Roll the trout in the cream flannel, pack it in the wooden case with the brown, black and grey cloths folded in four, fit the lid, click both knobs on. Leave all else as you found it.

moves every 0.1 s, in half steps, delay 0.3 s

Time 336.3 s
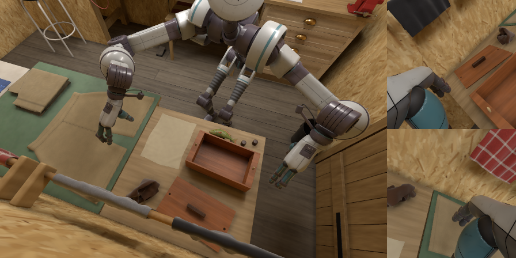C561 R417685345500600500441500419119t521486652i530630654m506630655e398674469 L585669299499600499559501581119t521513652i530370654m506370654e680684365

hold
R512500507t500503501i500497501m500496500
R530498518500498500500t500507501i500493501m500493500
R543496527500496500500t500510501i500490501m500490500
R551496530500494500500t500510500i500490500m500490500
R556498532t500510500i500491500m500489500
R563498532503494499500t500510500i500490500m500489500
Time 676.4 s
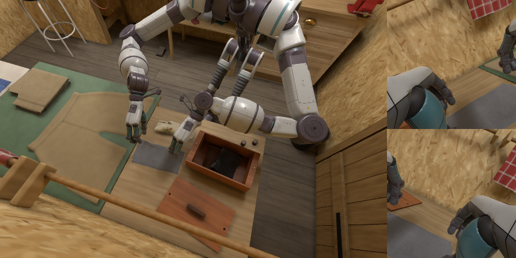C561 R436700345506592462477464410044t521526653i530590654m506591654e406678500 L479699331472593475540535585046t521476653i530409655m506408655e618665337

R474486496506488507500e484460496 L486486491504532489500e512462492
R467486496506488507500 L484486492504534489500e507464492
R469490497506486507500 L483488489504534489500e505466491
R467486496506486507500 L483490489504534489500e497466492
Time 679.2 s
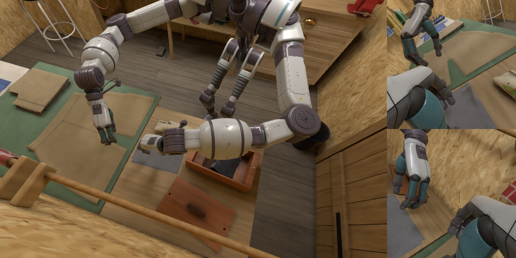C561 R410687339504598479520479404044t521526653i530590654m506591654e400656488 L457697325500600501596501473046t522476653i530409655m506408655e593644330

L499508502t500502500i500497500m500498500
L499516504i500498500
L498522506
L496526505
L495530507
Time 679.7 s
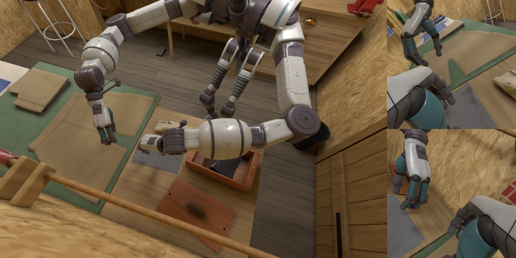C561 R410687339504598479520479404044t521526653i530590654m506591654e400656488 L456699326500600501596501473050t521477653i530407655m506407655e592645330

L496530505
L498532506e497508501
L499534504
L499534502
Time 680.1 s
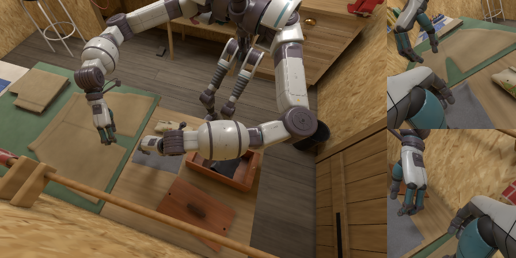C561 R410687339504598479520479404044t521526653i530590654m506591654e400656488 L455704327500600501596501473050t521477653i530407655m506407655e592648331

L499532502
L499530502
L500526500
L502524501
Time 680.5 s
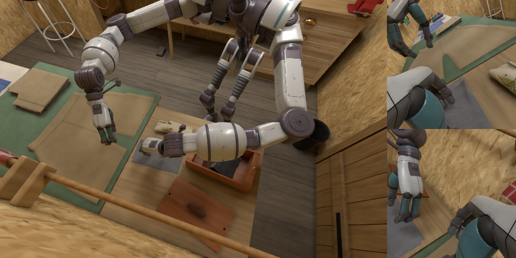C561 R410687339504598479520479404044t521526653i530590654m506591654e400656488 L455712327500600501596500473050t521477653i530407655m506407655e591651331

L500518500
L500510500
Lm500499500
hold
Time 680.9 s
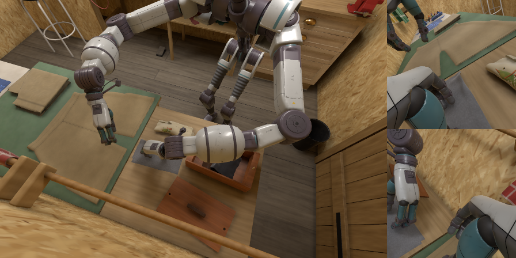C561 R410687339504598479520479404044t521526653i530590654m506591654e400656488 L455717327500600501596501473050t521477653i530407655m506407655e591654332

hold
Lt500496500i500504500m500503500
Lt500495500i500505500m500505500
Li500506500
Lt500496500i500506500m500505500
Lt500496500i500506500m500505500
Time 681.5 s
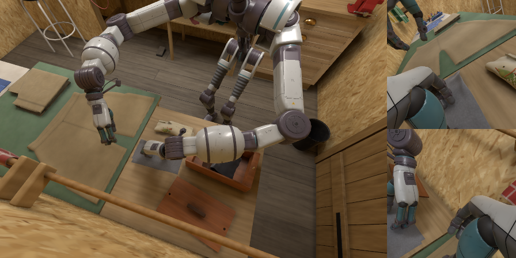C561 R410687339504598479520479404044t521526653i530590654m506591654e400656488 L455717327499600501596501473045t521475653i530410655m506409654e591654332

Lt500496500i500506500m500505500
Lt500496500i500506500m500505500
Lt500495500i500506500m500505500
Lt500495500i500506500m500505500
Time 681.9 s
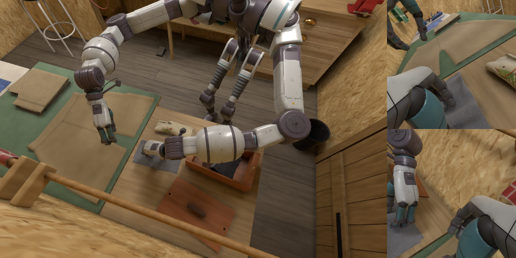C561 R410687339504598479520479404044t521526653i530590654m506591654e400656488 L455717327499600501596501473035t521472653i530416655m506415654e591654332

Lt500495500i500507500m500505500
Lt500495500i500507500m500505500
Lt500495500i500507499m500505500
Lt500494500i500508499m500505500
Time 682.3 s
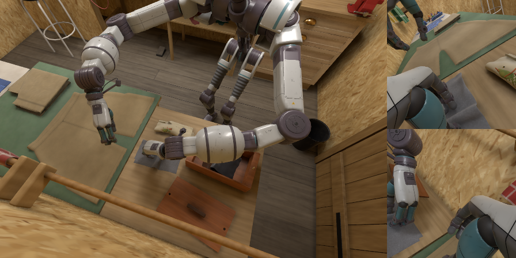C561 R410687339504598479520479404044t521526653i530590654m506591654e400656488 L455717327499600501596501473025t521467653i530422655m506421654e591654332

Lt500494499i500507499m500505500
Lt500493500i500506500m500505500
L500506500t500494500i500505500m500505500
Lt500494500i500505500m500505500
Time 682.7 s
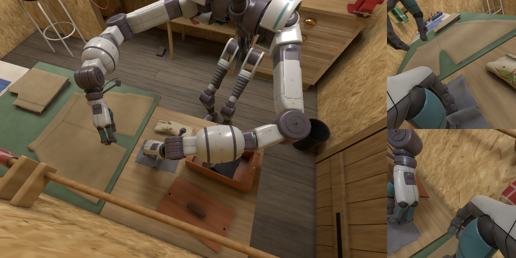C561 R410687339504598479520479404044t521526653i530590654m506591654e400656488 L455717327499600501596501473011t521462654i530432655m506428654e591654332

Lt500492499i500506499m500505500
Lt500492499m500505500
Lt501497499m500505500
Lt501494498i500504498m500501499
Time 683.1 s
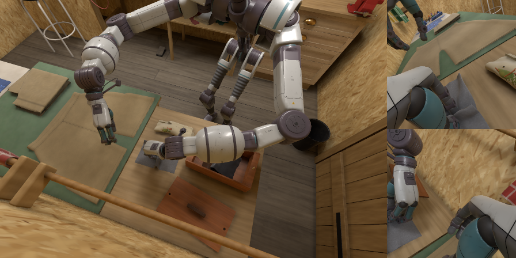C561 R410687340504598479520479404044t521526653i530590654m506591654e400656488 L455717327500600500596501473002t521458654i530436655m506433655e591654332

Lt501490498i499507498m500501499
Lt502487496i499508497m500502498
Lt502488497m500502499
hold
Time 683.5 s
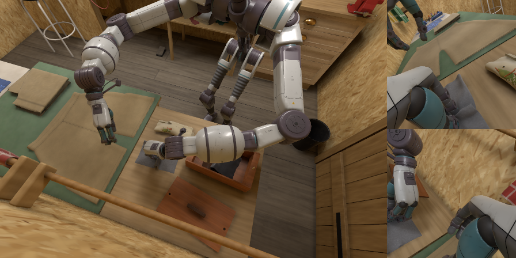C561 R410687340504598479520479404044t521526653i530590654m506591654e400656488 L455717327499600500596501473000t521456654i530437655m506437654e591654332

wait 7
Lt503482494i499513495m500504498
Lt504472490i499519492m501507497
Lt505468487i499522490m501508495
hold
hold
hold
L500494500
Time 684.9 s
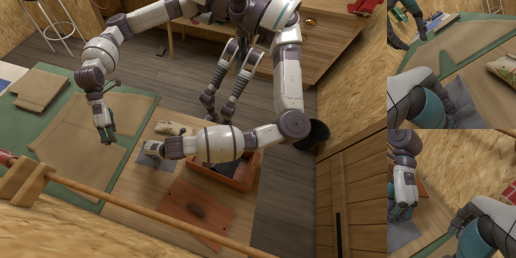C561 R410687340504598479520479404044t521526653i530590654m506591654e400656488 L455717328499600500596501473000t520455654i529437655m506438653e591654332

L500482500
L501470498e500480496
L503462499m500507497
L502458501
